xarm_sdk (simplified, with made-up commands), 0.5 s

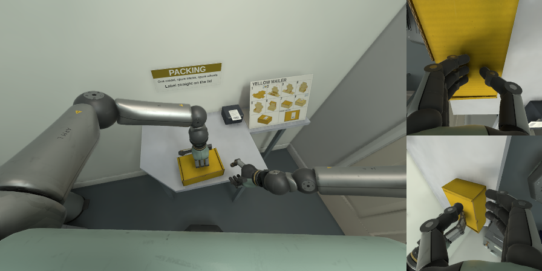R 411 -140 914, 48 41 -77, -78 -20 -60, 40, tips 0 -30 145, 23 28 147, 0 28 147, -23 28 147. L 480 19 892, 4 -3 -100, 98 19 3, 18, tips 0 19 145, 23 -17 146, 0 -17 147, -23 -17 147. Base. Head 1 53. Camera 128 0 1565, 60 1 -80, 2 -100 0
right.set_servo_cartesian([411.1, -139.6, 914.2, -142.3, 12.8, -65.6])
right.set_gripper_position(271)
right.move_thumb(0.0, -29.8, 145.0)
right.move_index(23.0, 28.0, 146.6)
right.move_middle(0.0, 28.1, 146.5)
right.move_ring(-23.0, 27.7, 146.5)
left.set_servo_cartesian([479.9, 18.7, 892.0, 178.2, 2.1, 101.0])
left.set_gripper_position(121)
left.move_thumb(0.0, 18.7, 144.8)
left.move_index(23.0, -17.0, 146.1)
left.move_middle(0.0, -17.0, 146.8)
left.move_ring(-23.0, -17.4, 146.6)
base.move(0.0, 0.0, 0.0)
head.move(1.2, 52.7)

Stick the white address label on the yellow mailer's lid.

right.set_servo_cartesian([513.3, -158.1, 920.9, -139.1, 8.9, -68.5])
right.set_gripper_position(139)
right.move_thumb(0.0, -19.2, 145.0)
right.move_index(23.0, 17.0, 146.7)
right.move_middle(0.0, 17.3, 146.6)
right.move_ring(-23.0, 17.0, 146.6)
left.set_servo_cartesian([515.2, 74.7, 929.1, 179.3, 5.3, 106.1])
left.set_gripper_position(345)
left.move_thumb(0.0, 36.2, 144.9)
left.move_index(23.0, -35.0, 147.1)
left.move_middle(0.0, -35.0, 146.9)
left.move_ring(-23.0, -35.2, 146.6)
base.move(0.1, 0.0, 0.0)
